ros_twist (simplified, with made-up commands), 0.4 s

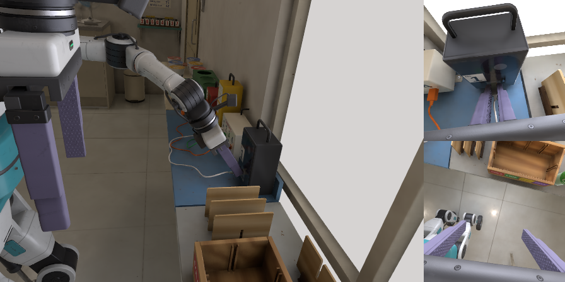R 301 -360 278, 0 0 -100, 0 -100 0, 128. L 651 -48 55, 57 -2 -82, -4 -100 -1, 13. Base. Camera 378 -673 488, 26 85 -46, 96 -25 8

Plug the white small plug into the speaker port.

right_twist: {linear: {x: 0.000, y: 0.000, z: 0.000}, angular: {x: 0.00, y: 0.00, z: 0.00}}
right_gripper: {position: 0.128}
left_twist: {linear: {x: 0.001, y: -0.001, z: -0.001}, angular: {x: 0.01, y: 0.01, z: 0.01}}
left_gripper: {position: 0.025}
cmd_vel: {linear: {x: 0.000, y: 0.000}, angular: {z: 0.000}}
